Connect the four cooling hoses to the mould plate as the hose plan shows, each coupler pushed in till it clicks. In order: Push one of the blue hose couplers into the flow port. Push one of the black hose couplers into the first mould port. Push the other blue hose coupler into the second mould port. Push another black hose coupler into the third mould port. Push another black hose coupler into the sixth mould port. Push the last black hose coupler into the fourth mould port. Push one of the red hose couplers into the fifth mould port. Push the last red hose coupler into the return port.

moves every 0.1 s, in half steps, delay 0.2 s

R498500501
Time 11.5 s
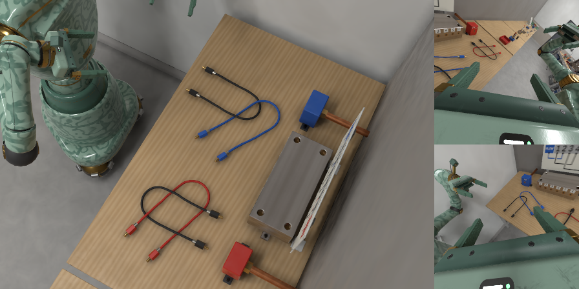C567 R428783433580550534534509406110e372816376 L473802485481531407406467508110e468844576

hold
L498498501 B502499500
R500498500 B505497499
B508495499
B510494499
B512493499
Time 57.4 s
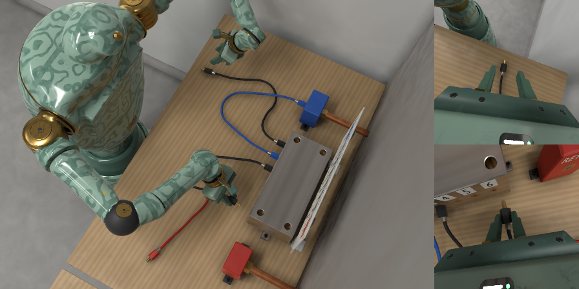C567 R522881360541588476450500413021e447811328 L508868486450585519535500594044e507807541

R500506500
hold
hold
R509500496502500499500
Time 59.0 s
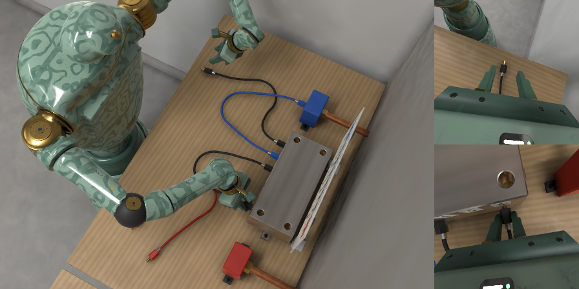C567 R534886357542588478453500412021e452817334 L507868486450585518535500594044e507807541

hold
R515500489
R506500493
R497500499
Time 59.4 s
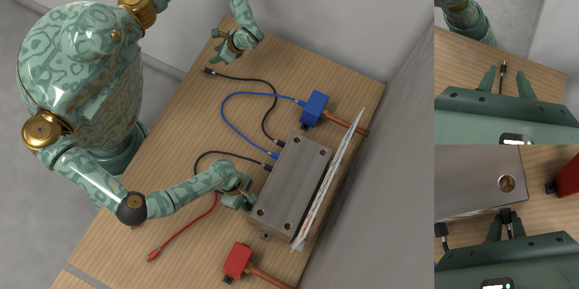C567 R535886356540589478452500412021e452817335 L507868486450585518535500594044e507807541

R491500504
hold
R491498504
hold
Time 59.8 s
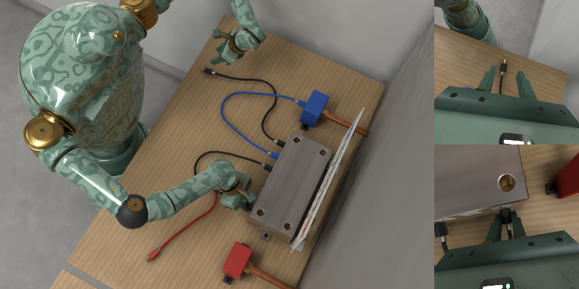C567 R535886356543587477453500412021e451817333 L508868486450584518535500594044e507807541

hold
R498498501
R505498497501500502523
hold
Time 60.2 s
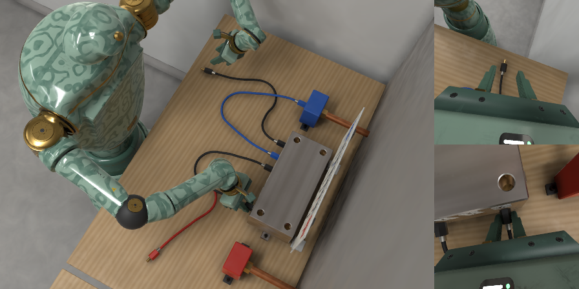C567 R535886356543587477453501412021e451817333 L508868486450584519535500594044e507807541

R503500496
hold
R498496501
R493488503
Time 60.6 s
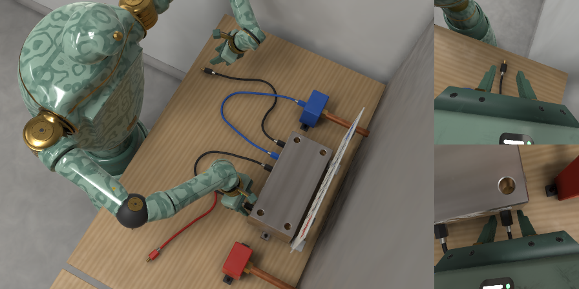C567 R536886355543588478453501412044e452817334 L508868486450584519535500594044e507807541

R484474508
R470452512500504500500
R459436510499508498500
R441432497499524498500e481440478
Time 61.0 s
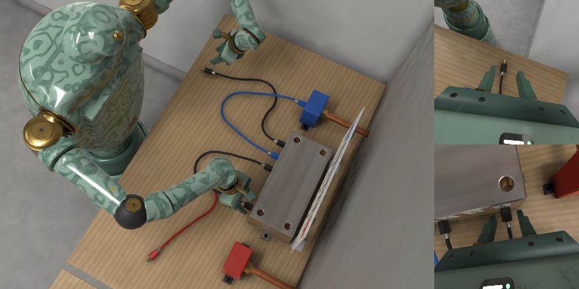C567 R534882356543588478453501412044e451815333 L508868486450584519535500594044e507807541

R425438477500544500500e476442476
R414454456498562501500
R403472444498576501500 L497502499
R398484437497584499500 L497514499
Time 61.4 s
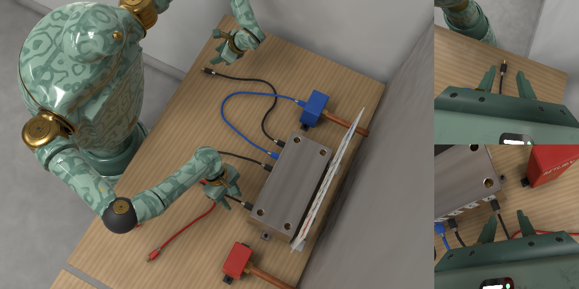C567 R520869354537587468433501425044e446804327 L508868486450584519535500594044e507807541

R394494434496586500500 L497528499
R391498436496586502500 L497548499
R389500437496586502500 L497560499499500498500
R388506440496586502500 L498552501
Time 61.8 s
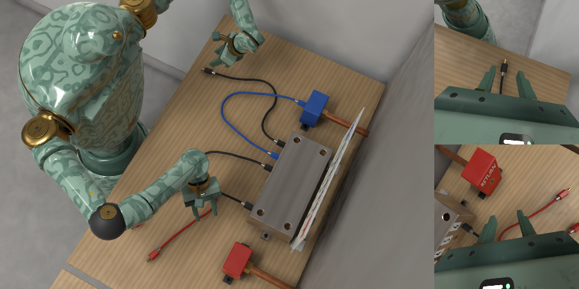C567 R498866341513586451403501477044e440799322 L508872486450584519535500594044e507808540

R390512443497586504500 L498538501
R399522450497582504500 L498520501
R412530457497574504500
R436528470497554504500
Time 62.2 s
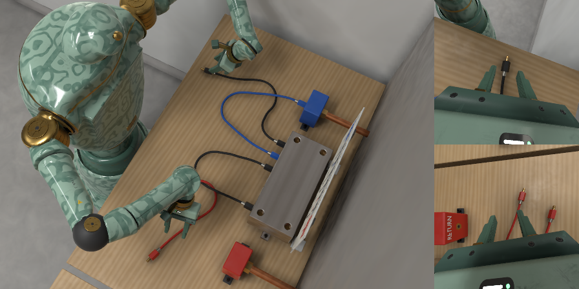C567 R475868328480585452408501539044e430800316 L507883486450585518535500594044e508811539

R460518481497536504500
R481508491499518503500
hold
hold
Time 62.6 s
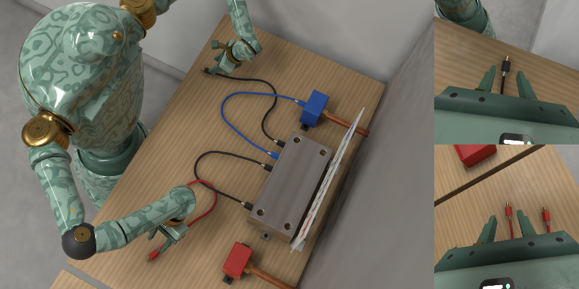C567 R463873322462584461428500569044e423804311 L507883486450585518535500594044e508812539

L492518502500502500500
L486536504500504500500
L483550506500504500500
L483552506500504500500
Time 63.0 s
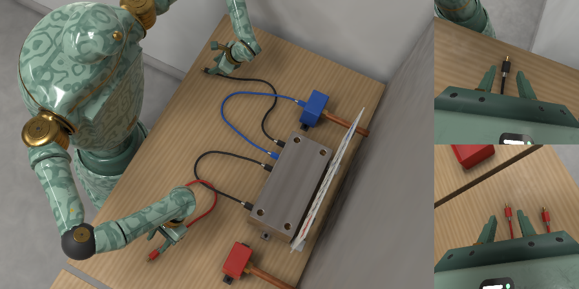C567 R463873322462584461428499570044e422805311 L506886486451585519536500593044e508812538

L487540506
L495524503500500500460
L498510501499500498460
L498502501499500498465
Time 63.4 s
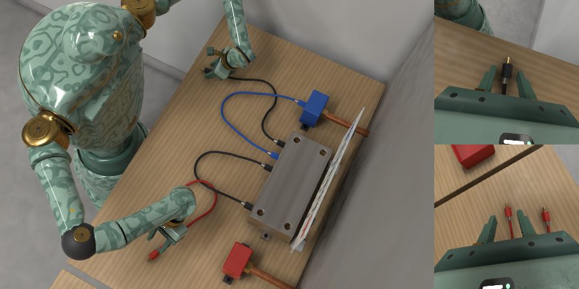C567 R463873322462584461428499570044e422805311 L504896487451585520538500592044e509816537

hold
L500498500
L500486496500494500500
L500468491500484500500
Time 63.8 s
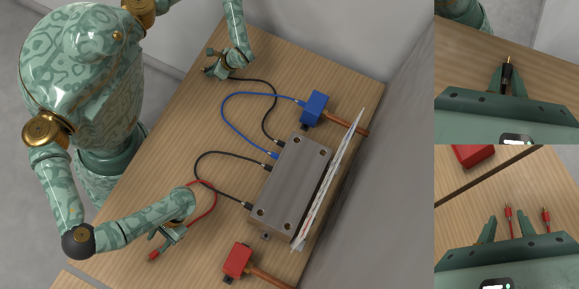C567 R463873322462584461428499570044e423805311 L503896487451585520538500593021e509816537

L502446477502470499500
L507430457502454499500
L513426432500438500500
R500500500 L519432412500426500500
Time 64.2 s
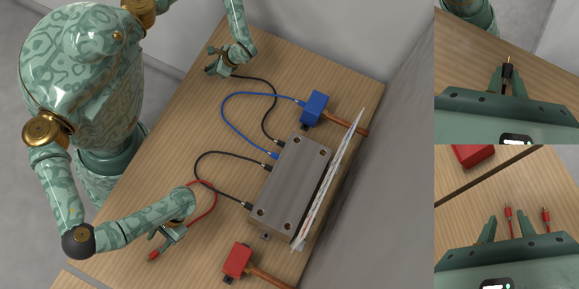C567 R463873322462584461428499570044e423805311 L504888483449585512522499598021e508814539

L523440399500418500500
L526448391500414500500
L528454385499412498500e513492485
L529460383499412498500
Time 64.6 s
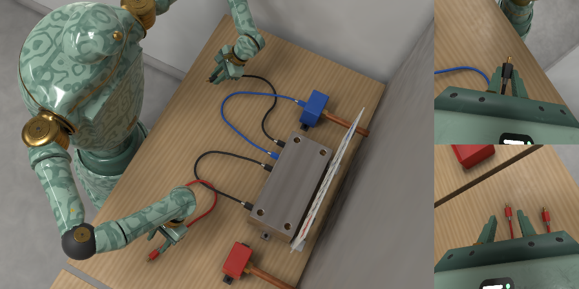C567 R463873322462584461428499570044e423805311 L508875467449585487474499596021e508813539

L532472384497414499500
L536482382497412499500
L536492382498412496500
L536498382498412496500
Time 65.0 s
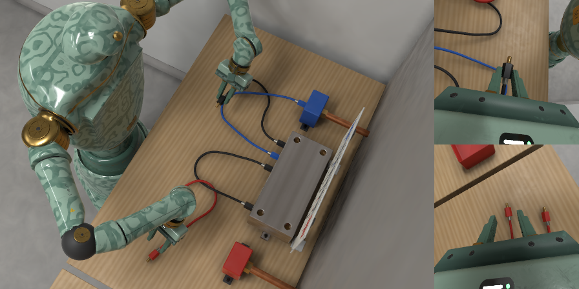C567 R463873322462584461428499570044e423805311 L516866439471585457416499554021e512812534

L537500381499412498500
L538502383499412498500
L536510388498412496500
L535522395498412496500
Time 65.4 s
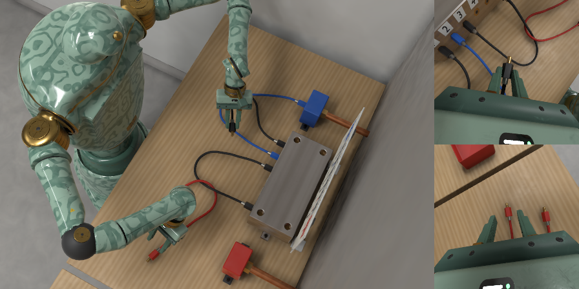C567 R463873322462584461428499570044e423805311 L523866414503586449400499492021e520814518

L534540407498414496500
L532558421501418497500e493526362
L526566437501432497500e486516379
L522564452501448497500e480506401
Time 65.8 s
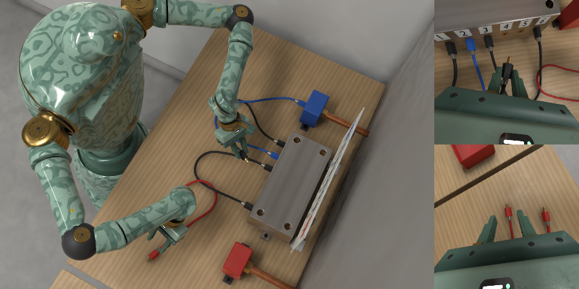C567 R463873322462584461428499570044e423805311 L531872392534585461425499434021e525818489

L516548468501468497500e482504433
L511528482499484498500e489502463
L506514493499494498500
hold
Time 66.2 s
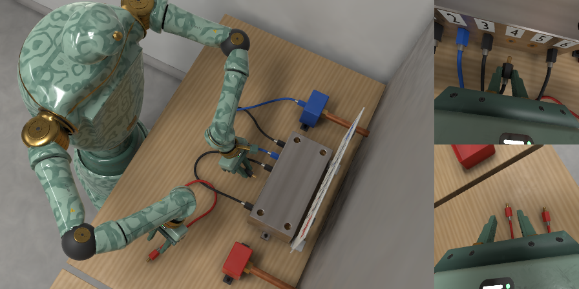C567 R463873322462584461428499570044e423805311 L536884383546585475451500413021e522820468

hold
hold
L510500498500498500500
L521502493e498492490
L525500488e498486486
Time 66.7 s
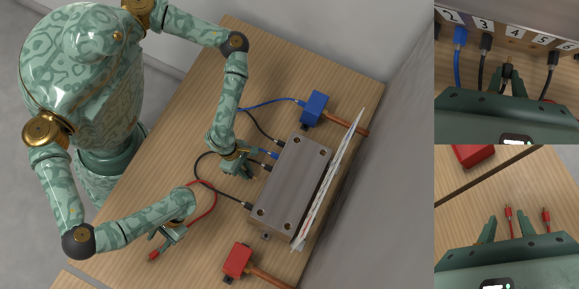C567 R463873322462584461428499570044e423805311 L537885383547585475452500412021e521820466

L527498487500498500500e496492486
L524500489e496500491
L518500492
L512500492
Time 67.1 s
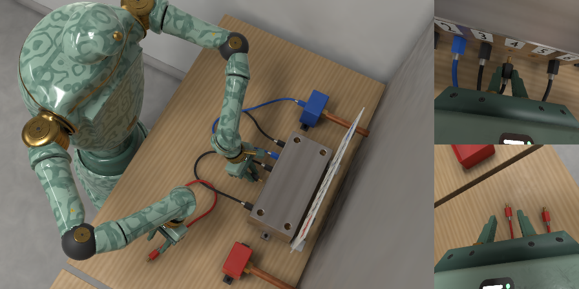C567 R463873322462584461428499570044e423805311 L541885381547585476453500412021e521819463

L510498493
hold
hold
L505498497
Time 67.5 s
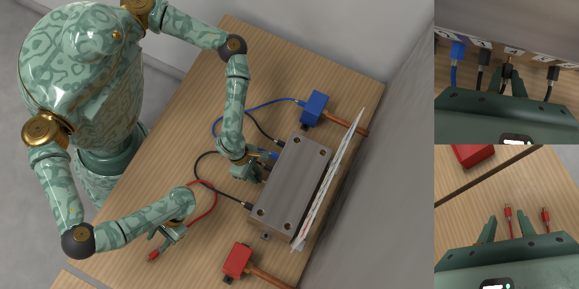C567 R462873322462584461428500570044e423805311 L544885379546586477454501411021e520819462

L500498500
hold
L500498500
hold
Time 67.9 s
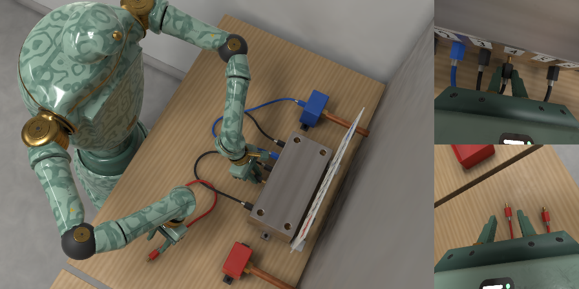C567 R463873322462584461428499570044e423805311 L544885379547585476454501411021e520819462

hold
L502498499
hold
L504498498
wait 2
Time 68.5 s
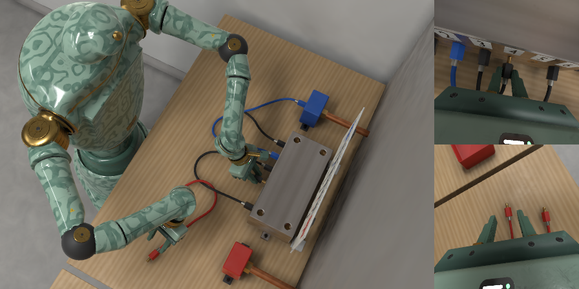C567 R463873322462584461428499570044e423805311 L544885379547585476454500411021e520819462

hold
L505498497
hold
L504500498
L506500499
hold
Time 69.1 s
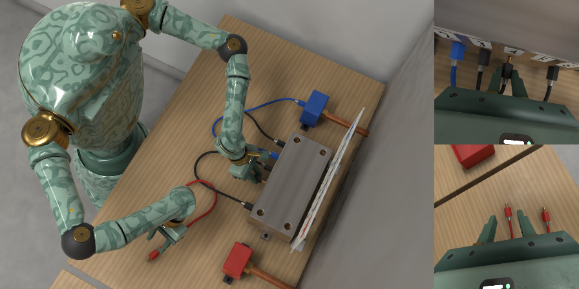C567 R463873322462584461428500570044e423805311 L544885379546585476454500411021e520819462

L506498499
L506496499
hold
L504496498
L500500500
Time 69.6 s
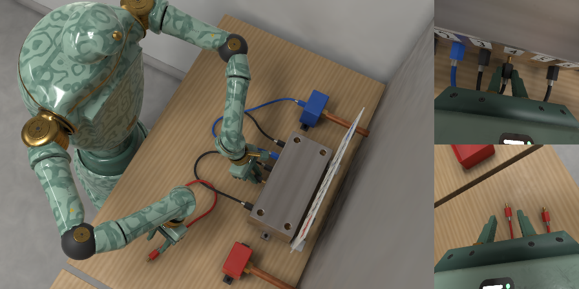C567 R463873322462584461428500570044e423805311 L544885379546585476454500411021e520819462

L500500500
L504500498
L505500497
L505500497
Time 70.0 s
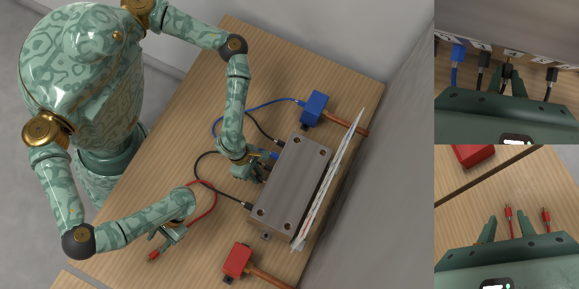C567 R463873322462584461428499570044e423805311 L545885379547585476454500411021e520819462

L505500497
L507500497
hold
L508498498
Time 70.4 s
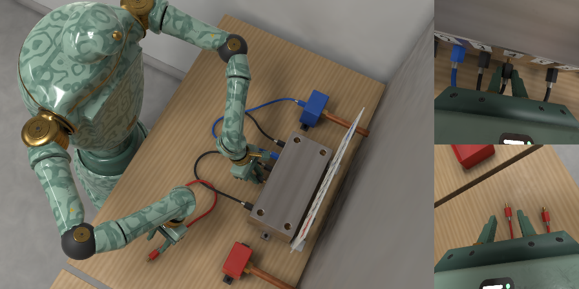C567 R463873322462584461428500570044e423805311 L545885379547585476454500411021e520819462

hold
hold
hold
L500500500500500500500
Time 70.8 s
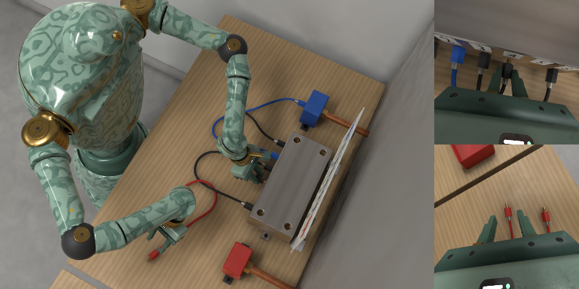C567 R463873322462584461428500570044e423805311 L546885379546585476454500411021e520819462

hold
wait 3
L507500497
L515500493
L524500489
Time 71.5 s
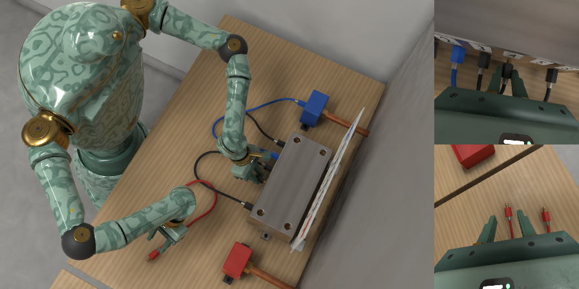C567 R463873322462584461428499570044e423805311 L546885379546585476454500411021e520819462

L529500487497500497500
L531500486
L534500484
L534500484
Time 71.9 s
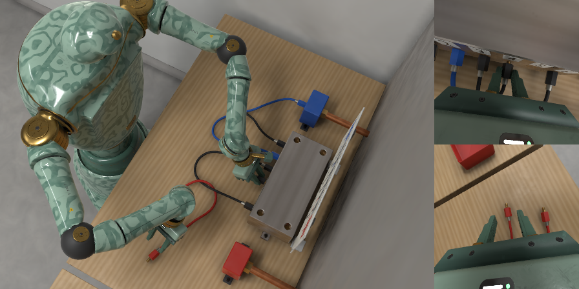C567 R462873322462584461428500570044e423805311 L547885378545586477454500411021e519820461

L529498487
L516498492497502493500
L508498498
L499496503
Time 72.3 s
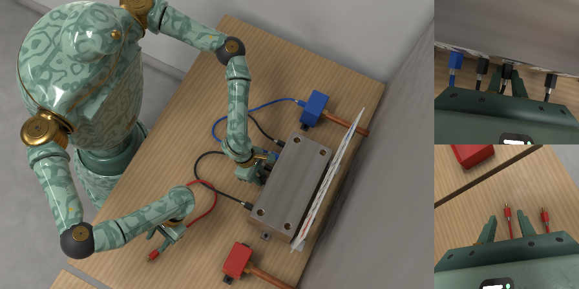C567 R462873323462584461428500570044e423805311 L548885377544587477454500411021e519820460

L491496504
L491496504
L491496504
hold
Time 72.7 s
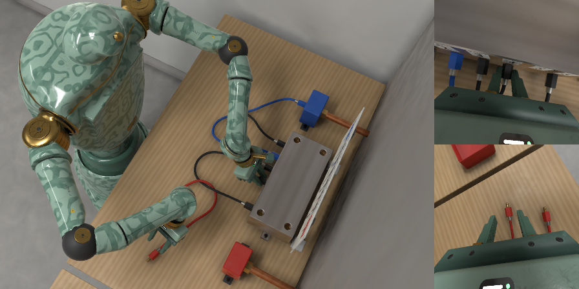C567 R463874322462584462428499570044e423805311 L548885377546585475453500412021e520820461

hold
L498496501
L505496497500500500523
L507496497
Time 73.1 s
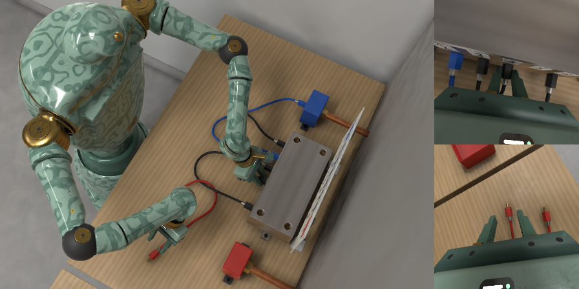C567 R463873322462584462428499570044e423805311 L548885377547585475453500412021e520820461

hold
hold
L498496501
L491486504
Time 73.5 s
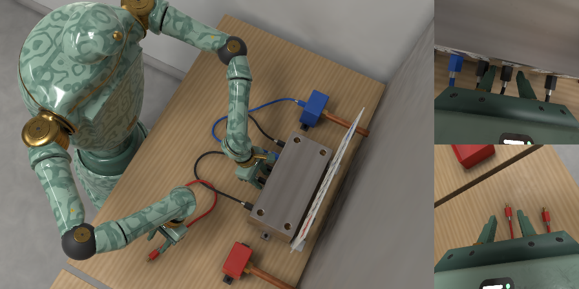C567 R463873322462584461428499570044e423805311 L549885377547585475453500412044e519820461

L483470510
L474448521
L468432535500502500500
L474432558500508500500
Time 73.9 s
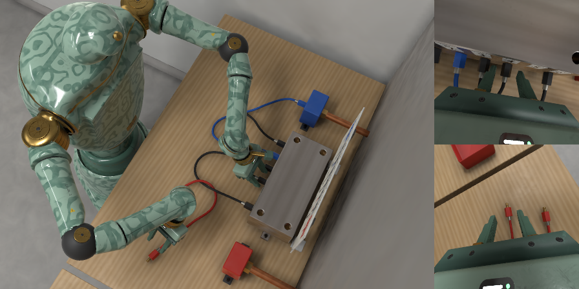C567 R463873322462584461428499570044e423805311 L547880378547585475453500412044e520818462

L490440582500514500500
L504458604500518500500
L514474619500522500500
L517484627500522500500
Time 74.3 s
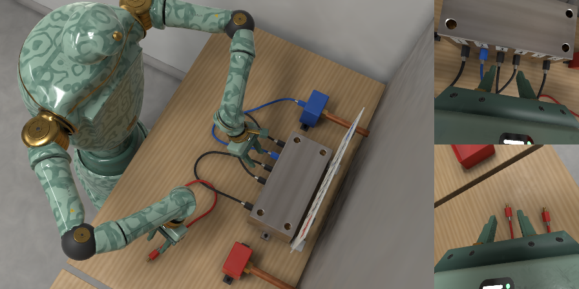C567 R463873322462584462428499570044e423805311 L542867393545584471447500415044e525808476

R498502501 L518488628500522500500e479492649
R499518503 L518488628500524500500e464492645
R499536503 L518484628500524500500
R499546503 L518482628502522499500
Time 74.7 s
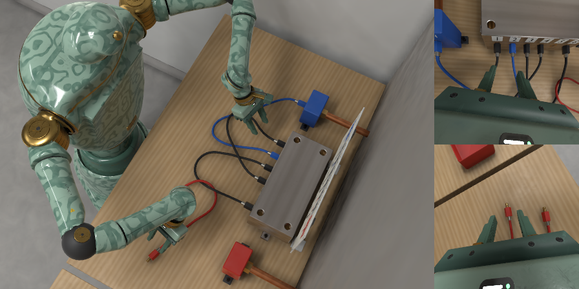C567 R463874322462584461428499570044e423805311 L546863419540584464433500425044e524806507

R498542501497500499500 L517480627502522499500
R496526502 L514480621500522500500
L514482610500522500500
L511486585501518502500
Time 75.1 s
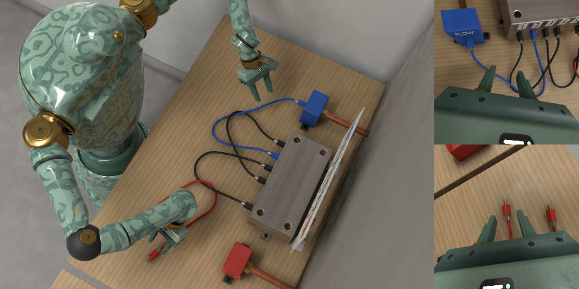C567 R463883323462584461428500570044e424811312 L550860447534584458422500438044e510806536

L507490554501512502500
L503494525
L502498508
hold
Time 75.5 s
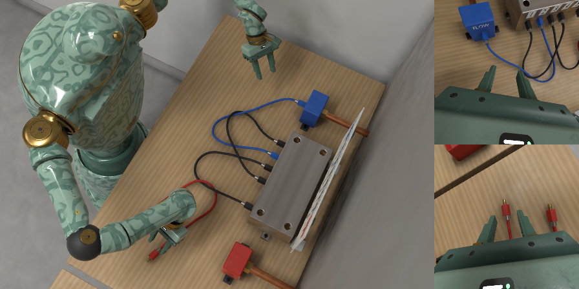C567 R462884323462584461428500570044e424811312 L552857462529584454415500447044e498808549

hold
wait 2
R495518494
R491536485500502500500
R487550482
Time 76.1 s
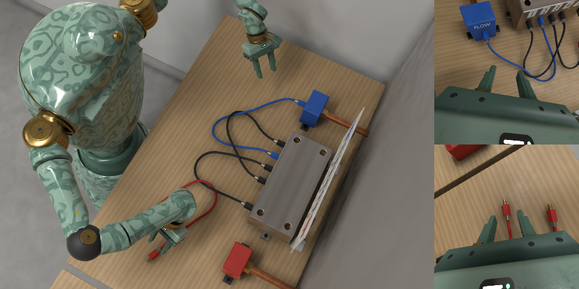C567 R462884323462584461428500570044e424811312 L552857463529584454415500447044e497808550

R488554484502502499500
R490542489
R496524495500500500460
R499508498500500500460
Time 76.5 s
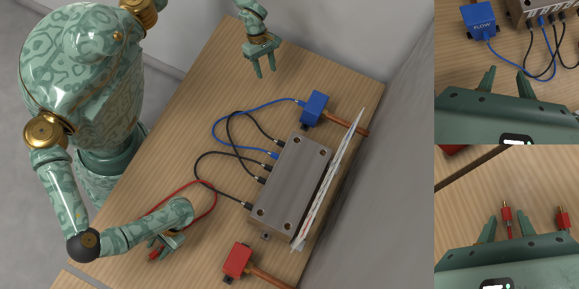C567 R460894319461584462429500571044e422818311 L552857463529584454415500447044e497808550

R495506503500500500474
hold
R495504503
R497490503503496501500
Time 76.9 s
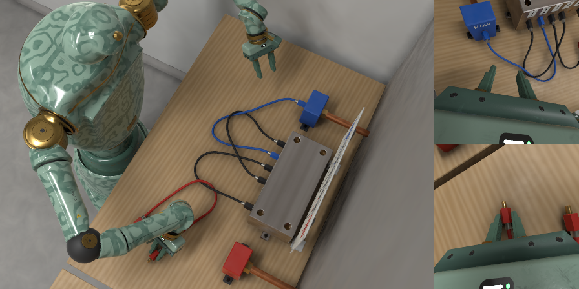C567 R460896318462584461429501571021e422819311 L552857463529584454415500447044e497808550

R503472505503488501500
R516440510500476500500
R531414519500464500500
R547402529500452500500
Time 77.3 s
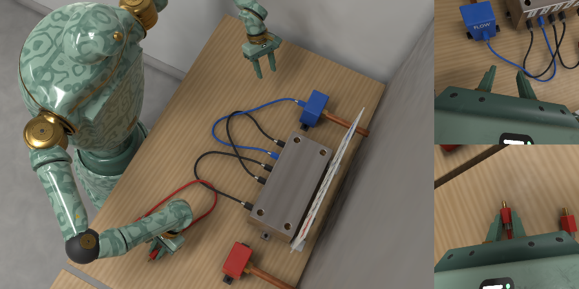C567 R460894319463584461426500568021e421817311 L552857463529584454415500447044e498808550

R558402539500442500500
R569418549498438501500
R583440561498434501500
R594468573500432500500
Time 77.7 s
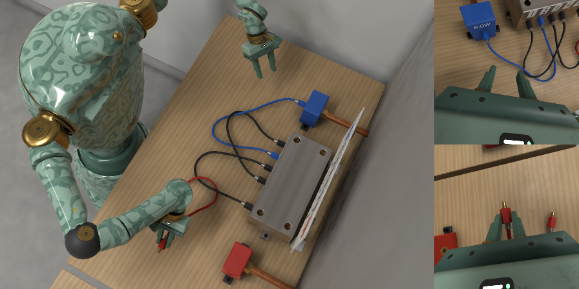C567 R470874325480584450408500538021e425803312 L552857463529584454415500447044e497808550

R602488583502432499500
R605496588502434499500
R603500589501434497500
R603508589501432497500
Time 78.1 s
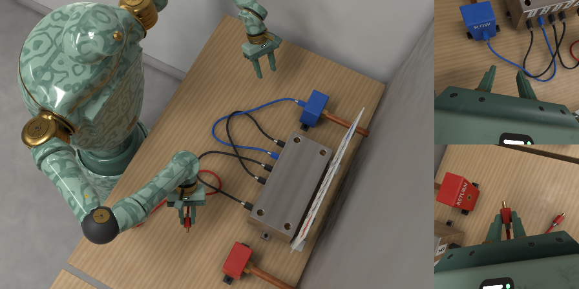C567 R490866340506584446401499489021e438797321 L552857463529584454415500447044e498808550

R600518586502432499500
R594538580502434499500
R587558568503436496500
R572568550503446496500
